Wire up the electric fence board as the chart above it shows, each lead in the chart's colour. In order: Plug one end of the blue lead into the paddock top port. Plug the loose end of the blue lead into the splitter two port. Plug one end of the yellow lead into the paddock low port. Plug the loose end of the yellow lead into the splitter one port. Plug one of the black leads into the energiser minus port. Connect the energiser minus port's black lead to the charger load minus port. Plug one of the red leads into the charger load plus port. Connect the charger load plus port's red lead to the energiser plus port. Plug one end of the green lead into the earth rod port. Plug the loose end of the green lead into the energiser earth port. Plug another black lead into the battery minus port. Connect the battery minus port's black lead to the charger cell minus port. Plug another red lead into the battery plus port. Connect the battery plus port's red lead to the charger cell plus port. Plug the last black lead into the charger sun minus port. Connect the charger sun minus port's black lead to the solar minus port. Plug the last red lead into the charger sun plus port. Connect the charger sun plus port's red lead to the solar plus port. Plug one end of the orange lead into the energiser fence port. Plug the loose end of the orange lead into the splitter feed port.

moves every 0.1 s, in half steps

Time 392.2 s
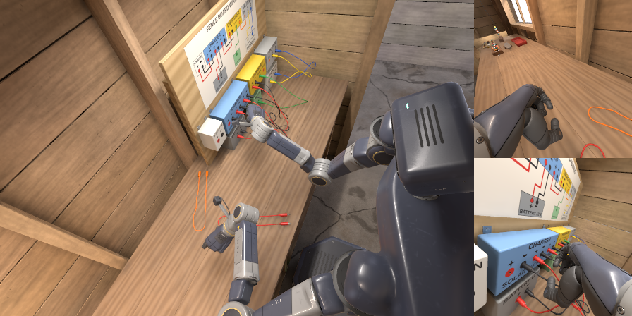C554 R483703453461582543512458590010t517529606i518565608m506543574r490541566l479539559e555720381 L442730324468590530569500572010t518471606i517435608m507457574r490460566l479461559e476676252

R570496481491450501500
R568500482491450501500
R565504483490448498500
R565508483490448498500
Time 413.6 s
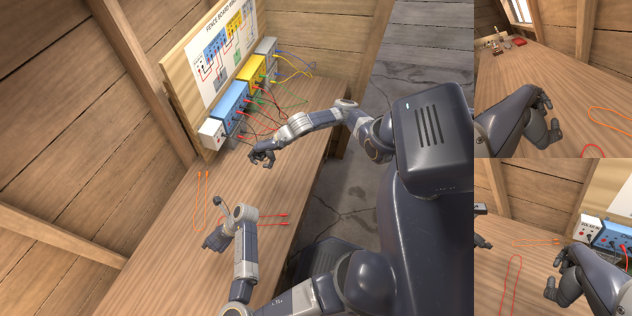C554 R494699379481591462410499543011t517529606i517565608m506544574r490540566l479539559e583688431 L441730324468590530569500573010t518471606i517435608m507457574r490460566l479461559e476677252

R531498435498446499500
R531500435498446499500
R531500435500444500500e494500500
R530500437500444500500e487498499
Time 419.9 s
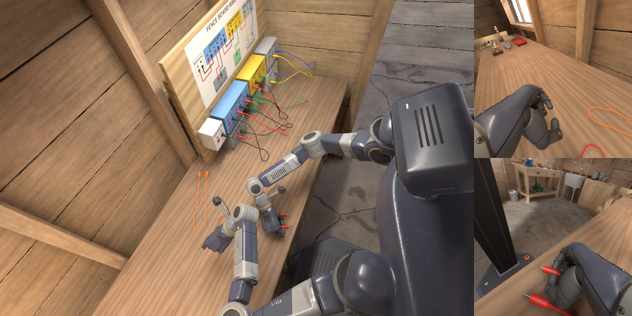C554 R511759340544590500500500400001t518534606i519557608m506544567r490540560l479540554e550704405 L441730324468590530569500573010t518471606i517435608m507457574r490460566l479461559e476676252

R502494501500508500500
R502490501499512502500m500500497r500501498l500501498
R502484501497516501500
R502470501498524499500
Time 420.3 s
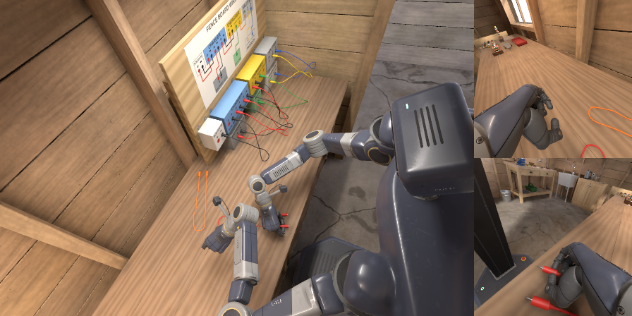C554 R511757339543590495491499400001t518534606i519557608m506544564r490541557l478541552e554705407 L441730324468590530569500573010t518471606i517435608m507457574r490460566l479461559e476676252

R504456501498530499500m500501499r500501499l500501499
R506440507496540499500e549502535
R506430511494550498500e560502537
R507434516493554495500r499502499
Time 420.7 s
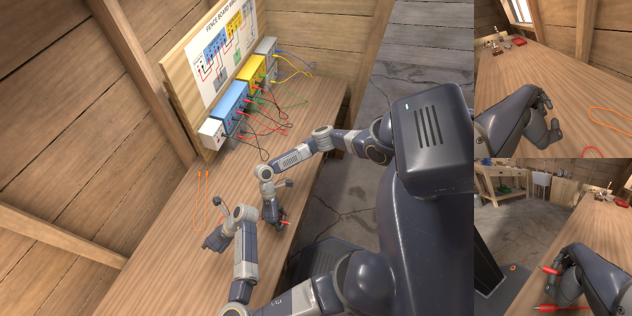C554 R511745340541589480462497407002t518534606i519557608m506545563r490541556l478542551e565705414 L441730324468590530569500573010t518471606i517435608m507457574r490460566l479461559e476677252

R510446519492554493500
R511452520490554494500
R511454520490554494500e579516506
R511456520490552494500
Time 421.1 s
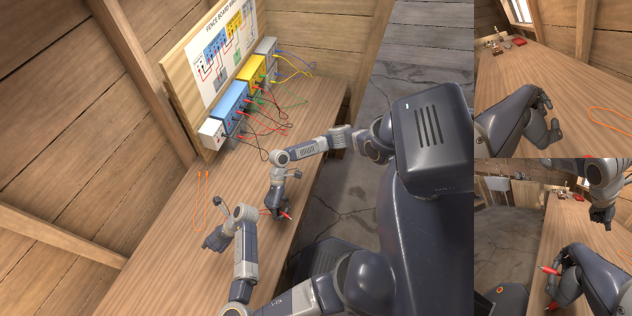C554 R513734344532585459428494431002t518534606i519557608m506545563r490543556l478542551e582709417 L441730324468590530569500573010t518471606i517435608m507457574r490460566l479461559e476677252

R511456520491552496500
R512456518490554498500
R513456516489554500500i501494497
R515456517489552500500
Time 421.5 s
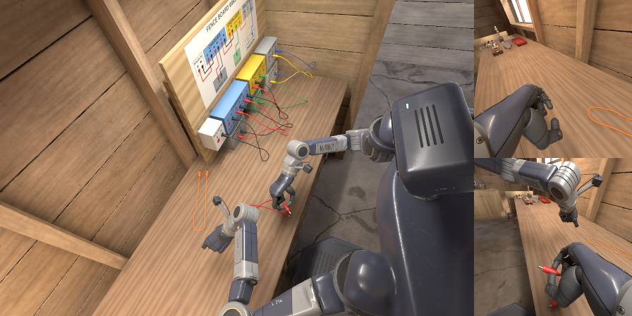C554 R514724347513581443407491465002t518534606i519557608m506545563r490543556l478542551e600714412 L441730324468590530569500573010t518471606i517435608m507457574r490460566l479461559e476677252

R514454519489552500500t500506498i501493497e568514465
R512454518488554502500t500507497i501492496e564514459
R512456518490554503500t501508496i501491495
R507460525491552505500t502510495i502490494
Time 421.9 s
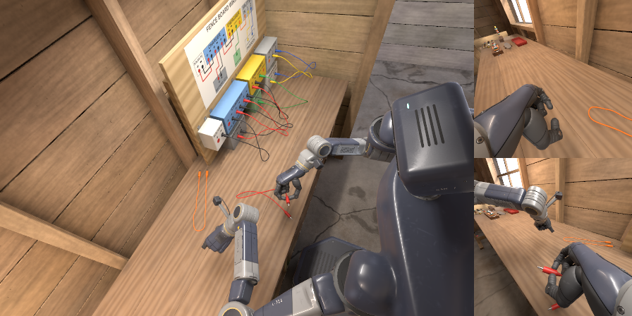C554 R516714351487576436401488506001t518534606i519556608m506545563r490543556l478542551e614718403 L441730324468590530569500573010t518471606i517435608m507457574r490460566l479461559e476677252

R501466535491552505500t502511495i502489494e541506463
R493474549494554504500t501509496i502491495e529496486
R483480562499554504500t501505498i501495497e513494501
R474486576500554504500t501504498e494500504
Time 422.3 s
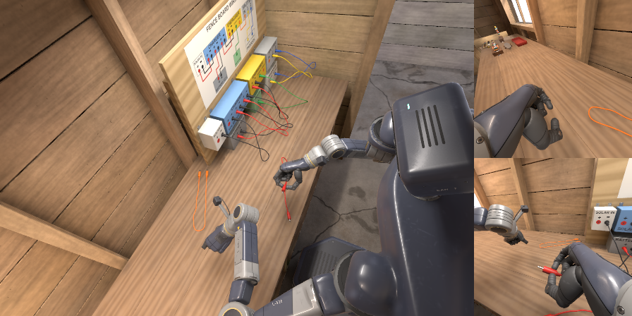C554 R513708362460572444412485545001t518534606i519556608m506545563r490543556l478542551e621718398 L441730324468590530569500573010t518471606i517435608m507457574r490460566l479461559e476677252

R466490585503556503500t501505498e474520485
R462492588503556503500t501506497i501494496e453542457
R461492586503554503500t501507497i502492496
R466494579504550501500t501509496i502491495
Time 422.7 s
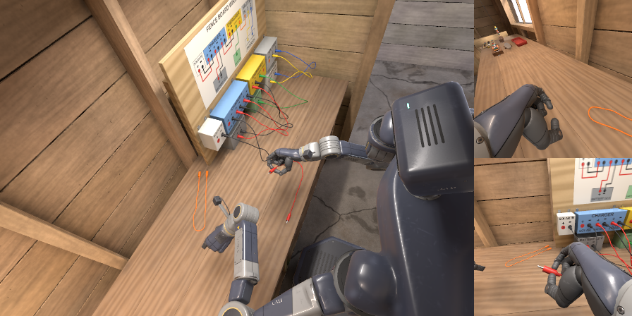C554 R504706382439572466437482576001t518534606i519556607m506545563r490543556l478542551e612724391 L441730324468590530569500573010t518471606i517435608m507457574r490460566l479461559e476677252

R469496572504546501500t501510495
R470500568504544501500t501511495i501490494
R471502566503542499500t501512495i501489494
R470498568503542499500
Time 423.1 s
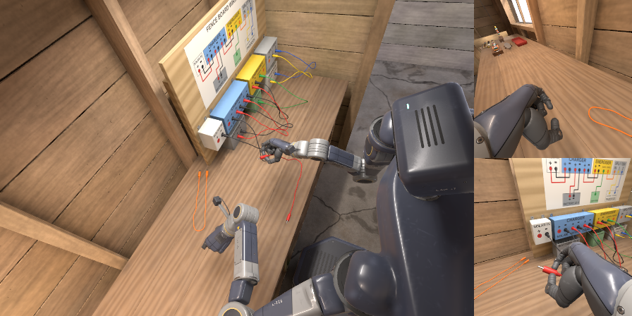C554 R496705398431572489465480592001t518535606i519556607m506545563r490543556l478542551e598729385 L441730324468590530569500573010t518471606i517435608m507457574r490460566l479461559e476677252

R465494576504548500500
R462494584504554500500t502510495
R464492585505554498500t502508496i502491495e413458566
R470492585506554491500t502507497i502492496e411450559
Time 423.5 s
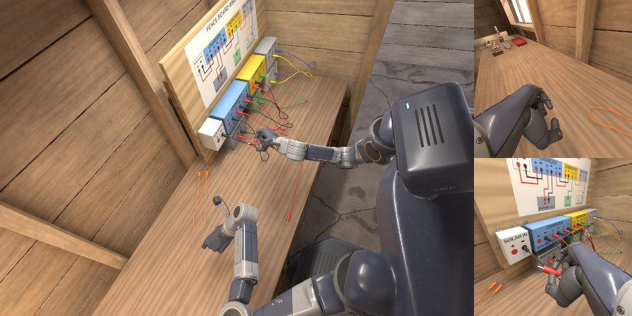C554 R488704417433573517501478597001t518535606i519556608m506545563r490543556l478542551e581722400 L441730324468590530569500573010t518471606i517435608m507457574r490460566l479461559e476677252

R482492581502550484500t501506497i501493496e414446547
R495494576497548475500t501505498i501494497e419446536
R493504577493544469500e422444529
R479514578491540468500i501494497e425440521
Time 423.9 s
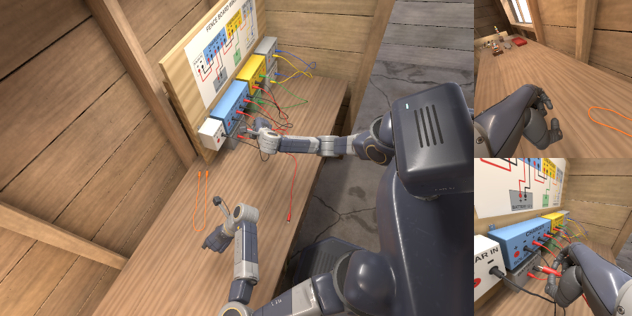C554 R485704435457582537532475592002t519534607i519556608m506545563r490543556l478542551e563710408 L441730324468590530569500573010t518471606i517435608m507457574r490460566l479461559e476677252

R459524565494528478500e434448508
R441530550497514490500t501507496i501493496e446462495
R443528533501506498500t501509495i502492495e458472492
R454520523t501510495i502491495
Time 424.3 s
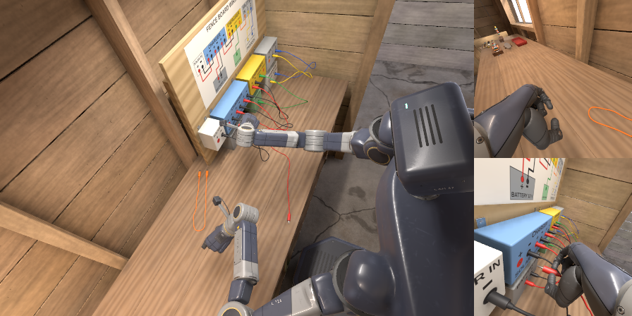C554 R475710447472587540542474587001t519534606i519556608m506545563r490543556l478542551e551701408 L441730324468590530569500573010t518471606i517435608m507457574r490460566l479461559e476677252

R468512515t501511495i501489494
R481506510t501512494i501488493
R493502506500500500500t501511495i501489494
R499500502t501507497i502493496
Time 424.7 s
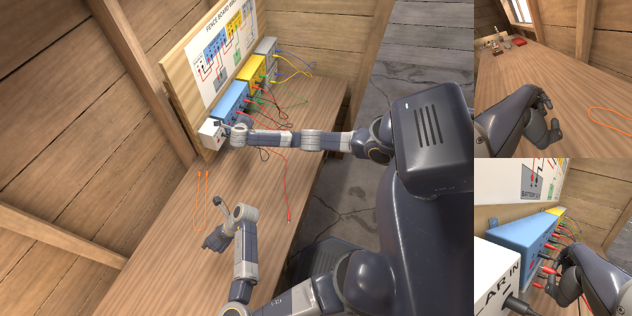C554 R470712449472587540543474587001t518534606i519556608m506545563r490543556l478542551e548699407 L441730324468590530569500573010t518471606i517435608m507457574r490460566l479461559e476677252

Rt501505498i501495497
hold
R503500499
hold
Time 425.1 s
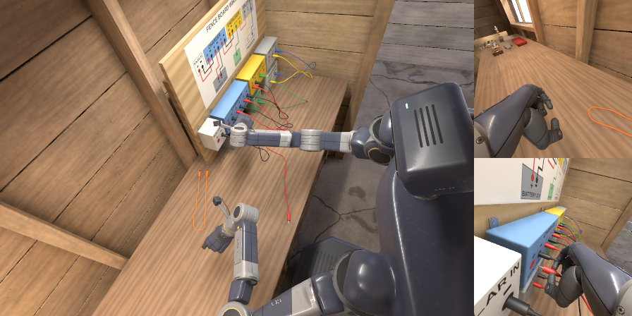C554 R469712449472587540542474587001t519534606i518556608m506545563r490543556l478542551e548699407 L441730324468590530569500573010t518471606i517435608m507457574r490460566l479461559e476677252

hold
hold
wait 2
R496496499499502497500
R492494499497504497500
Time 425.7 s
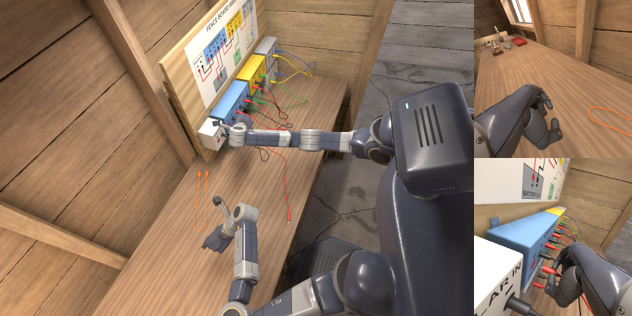C554 R469712449473588540543474586001t519534606i518556608m506545563r490543556l478542551e547698407 L441730324468590530569500573010t518471606i517435608m507457574r490460566l479461559e476677252

R491496501497504497500
R491496505
R491498505
R494498504
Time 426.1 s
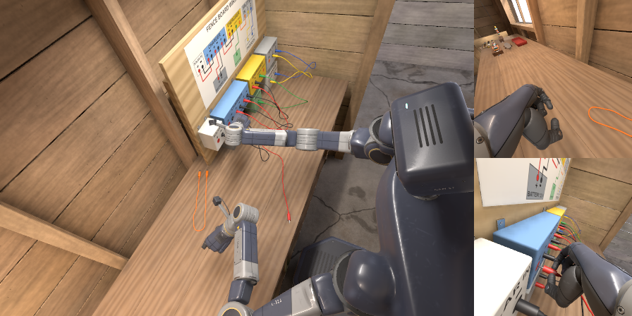C554 R466712450475588539544474586001t519534606i518556608m506545563r490543556l478542551e544695406 L441730324468590530569500573010t518471606i517435608m507457574r490460566l479461559e476677252

R497498503
R497496503
R497498503
Ri501494497
